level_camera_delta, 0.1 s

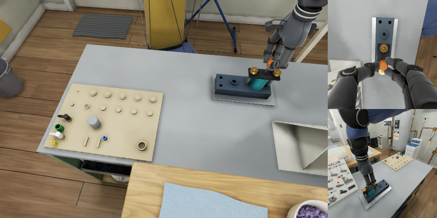R 368 515 468, 1 100 -1, 15 1 99, 10, tips 0 -17 176, 15 16 178, -15 15 178. Base. Camera 704, -2 88 48, 100 2 0

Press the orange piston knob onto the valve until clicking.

R499502500501500500490t500522490i500482492m500483493 B500500500
